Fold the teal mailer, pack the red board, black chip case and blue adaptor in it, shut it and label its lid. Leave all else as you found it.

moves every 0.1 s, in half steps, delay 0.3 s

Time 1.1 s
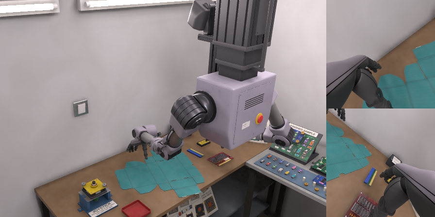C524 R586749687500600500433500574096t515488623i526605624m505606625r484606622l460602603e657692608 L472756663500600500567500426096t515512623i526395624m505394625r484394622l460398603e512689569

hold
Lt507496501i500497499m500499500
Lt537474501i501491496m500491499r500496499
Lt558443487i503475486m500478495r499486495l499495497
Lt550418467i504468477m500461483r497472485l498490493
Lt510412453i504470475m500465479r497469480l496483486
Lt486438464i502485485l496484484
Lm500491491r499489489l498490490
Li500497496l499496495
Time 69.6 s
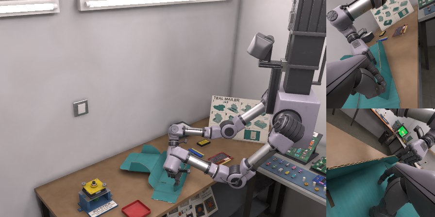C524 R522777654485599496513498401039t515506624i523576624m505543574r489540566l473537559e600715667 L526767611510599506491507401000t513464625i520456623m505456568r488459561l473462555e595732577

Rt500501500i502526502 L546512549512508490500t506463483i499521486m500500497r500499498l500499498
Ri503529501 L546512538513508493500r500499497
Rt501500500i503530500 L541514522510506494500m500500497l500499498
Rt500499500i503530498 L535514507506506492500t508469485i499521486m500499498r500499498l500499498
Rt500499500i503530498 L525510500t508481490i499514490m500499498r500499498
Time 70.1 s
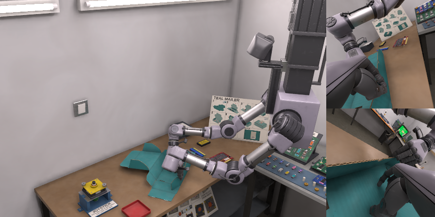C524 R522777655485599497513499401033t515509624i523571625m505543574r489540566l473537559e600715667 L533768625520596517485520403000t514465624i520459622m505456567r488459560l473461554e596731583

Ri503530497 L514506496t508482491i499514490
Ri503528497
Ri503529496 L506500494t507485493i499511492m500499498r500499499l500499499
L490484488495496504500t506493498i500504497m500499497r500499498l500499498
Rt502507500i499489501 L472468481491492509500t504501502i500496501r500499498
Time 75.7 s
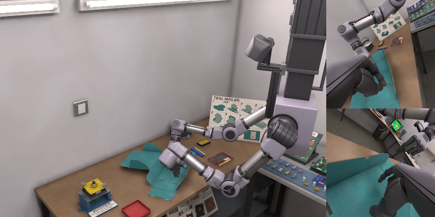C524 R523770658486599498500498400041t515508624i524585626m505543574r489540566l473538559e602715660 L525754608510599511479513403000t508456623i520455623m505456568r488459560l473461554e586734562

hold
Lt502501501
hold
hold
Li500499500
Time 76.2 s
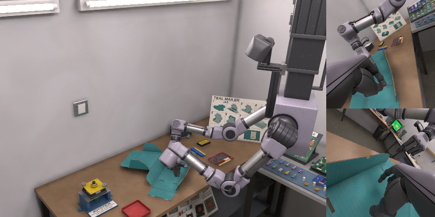C524 R523770659486599498501498400041t515508624i524585626m505543574r489540566l473538559e602715660 L525754608510599512480514403000t508456623i520455623m505456568r488459560l473461554e586734562

R499500502 L506502497497500501500
R495500509 L529514488492498502500
R494500515498502499500 L549530481487496507500
L550548486485496508500
L537552495485496508500
R498500499 L515530501491498504500
L503510499t501502500i500498501
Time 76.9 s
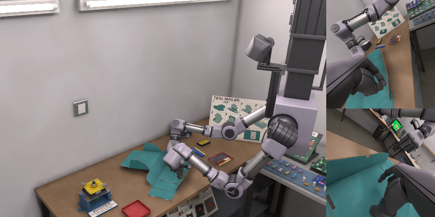C524 R522770660486599497500497400041t515508624i524585626m505543574r489540566l473538559e601714662 L531757606507600507481508402000t509455623i520454623m505456568r488459560l473461554e593738562

L498500499
L500500500
hold
hold
hold
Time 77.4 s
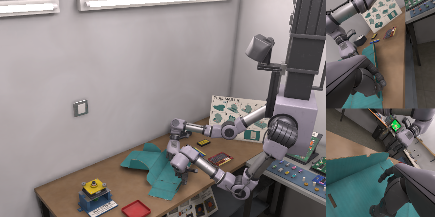C524 R522770661486599497500497400041t515508624i524585626m505543574r489540566l473538559e600714662 L535764605504600500483500402000t509456622i520454623m505456568r488459560l473461554e600741566

hold
R499518502 L500524500
R499534502 L500544500
R503536499 L500534500
R504532497 L500512500
R504528497
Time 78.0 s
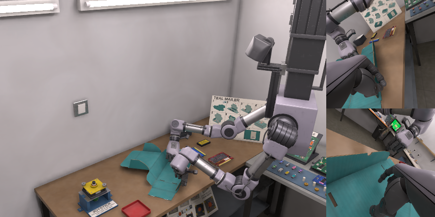C524 R522773661486599497500497400041t515508624i524585626m505543574r489540566l473538559e600713662 L535768605504600500483500402000t509456622i520454623m505456568r488459560l473461554e601741566

R508532498
R512534495t498499500
hold
Rt497498501
Rt497499501
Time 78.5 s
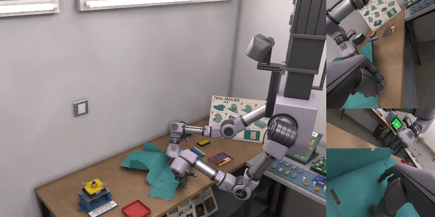C524 R522777661486599498500498400040t517509624i524585625m505543574r489540566l473538559e600712663 L535771605503600500482500402000t509456622i520454623m505456568r488459560l473461554e602741566

L498500499
Rt496498501 L481498506
R511534497496498500500i500500501 L462494512
L452492518t500502501
L454492519
Rt495498500 L472492510
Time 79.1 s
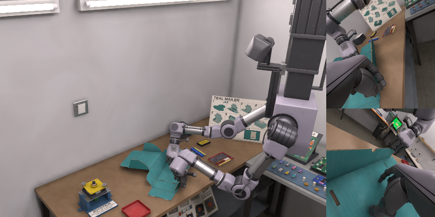C524 R522777661486599499499499400040t516508624i524584625m505543574r489540566l473538559e600713662 L533770606503600500482501402000t509456622i520454623m505456568r488459560l473461554e600740566

Lt503496499i500503499m500500501r500500501l500501501
Ri500501500 Lt505484493i499515492
Rt494498500 Lt507474486i498525485m500500498r500499499l500500499
Lt507475487m500500497r500499497l500499498
Lt507482490i499515490
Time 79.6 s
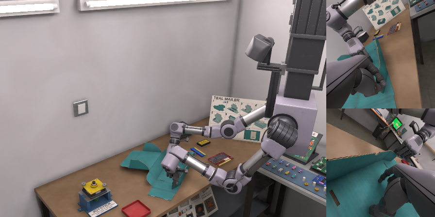C524 R522777661486599498499498400040t516508625i524584626m505543574r489540566l473538559e600713663 L524769609504600500482500402000t508456623i520454623m505456568r488459560l473461554e591736569

L503500499t507485492m500500497r500499497l500499498
Rt493499500 Lm500500497l500499498
Lm500500497
Rt493499499 L504500497t507487494
Ri500502500 Lt506494498i500504498m500500497r500499498l500499498
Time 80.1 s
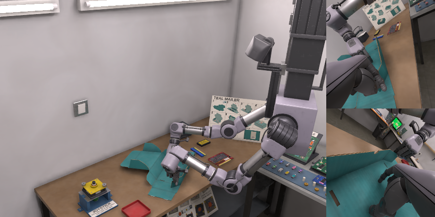C524 R522777661486599499499498400040t516509624i524584626m505543574r489540566l473538559e600713662 L524769609504600500483500402000t510446618i519468617m505455567r488458557l472461553e591736569

Ri500502501 Lt504502501i500497502
Ri500502501 Lt504510504i501490505m500500497r500499498l500499498
L501500498t501511505i501488506
Rt500501501 L489498512501502498500t501511505i501487505m500500501r500501501l500501501
Rt501501501 L475494530505504496500t502512504i501484505m500501506r500502505l501503505
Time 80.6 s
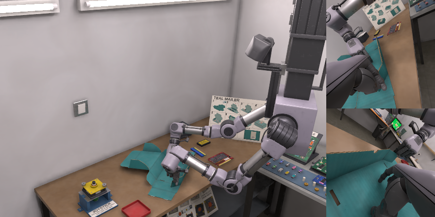C524 R522777661486599497500497400041t511508623i524585625m505543574r489540566l473538559e600712663 L524768609503600500483500402000t511445618i519465619m505454563r488456555l472459550e592736569

Rt502502501 L475492543509506491500t502514504i501483504m500502510r500502508l501502507
R512534495t503502501 L484494551511506488500i502482504m500501507r501504508l500501505
Rt504503501 L500496552511508488500t500510503m500500506r500502507l500501505
Rt505503501 L517498550513508489500t502505501i501490501m500501504l500501504
Rt505503501 L533502545514508487500t502501500m500501503
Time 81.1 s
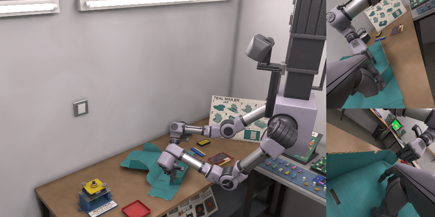C524 R522777661486599497500497400041t510508624i524585626m505543574r489540566l473538559e600712663 L521767614506600502481503402000t510453621i520457623m505455565r488458557l473461552e586732573

Rt506503501 L546508538512510486500
Rt507503500 L550512529508508489500t502500500i500499500
L548512516507506490500i500500501
Rt508503500 L541514504506506492500i500501501
Rt508504501 L537516499506506492500t501500500i500502500
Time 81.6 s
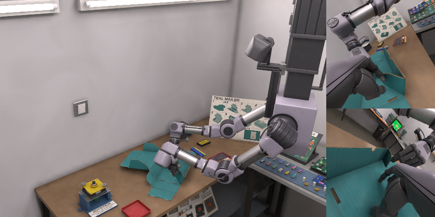C524 R522777661486599497501497400041t511508624i524585626m505543574r489540566l473538559e599712663 L525767630520597513473518405000t513464624i521441625m505457574r489460566l473462559e583728579

Rt509504501i500500501 L524512497i500502500
Rt509505501i500499500 Lt501499501i500502500
Rt510505501
L502500496
Rt510505501 L489488494496498503500i500501500
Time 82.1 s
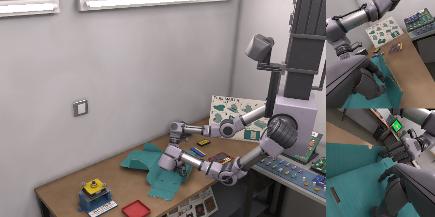C524 R522777661485599497502497400041t512508624i524586626m505543574r489540566l473538559e599712664 L535770633527595518470526408000t514464624i521443626m505457574r489460566l473462559e588731579

Rt510506501i500498501 L472472489494494508500
L462460478490492510500
L462458469489492512500
L471452464490492510500i500499500
Ri500497500 L486448463492492507500
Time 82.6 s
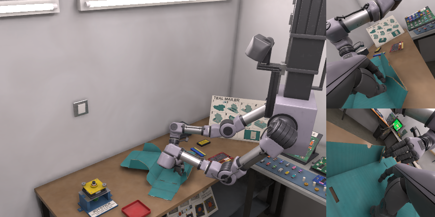C524 R521777661485599498501498400041t514508624i524586625m505543574r489540566l473538559e599712663 L531766632524596516471523407000t515463625i521445626m505457574r489460566l473462559e586730579

Rt509507500 L498464474495496504500
L504488488
hold
Ri500496500 L505502498
hold
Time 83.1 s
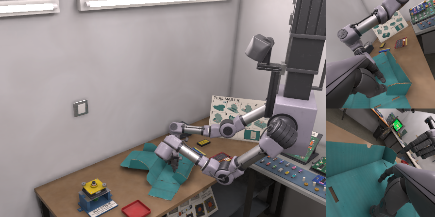C524 R521777661485599498501498400041t515508624i524586626m505543574r489540566l473538559e599712663 L523754624515598510476513404000t515463625i521444626m505457574r489460566l473462559e583728577

hold
Rt510507500 L506504497
Ri500495501 L509506496
hold
hold
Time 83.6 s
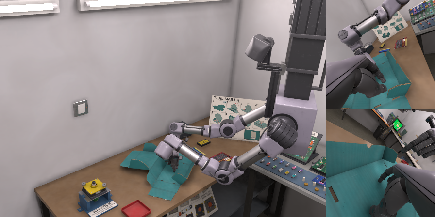C524 R521777661485599498501498400041t515508624i524586625m505543574r489540566l473538559e599712663 L523753624515598510476513404000t515463625i521444626m505457574r489460566l473462559e583728577

Ri500495500
hold
Ri500494500 L497504496499498502500t500496500i500503500
Rt510508500 L467508498497490510500t500494500i499506500
L435510499497482519500t500497499i499504499
Rt510509500 L420512501497480523500t501489496i499511496m500500499r500499499l500500499
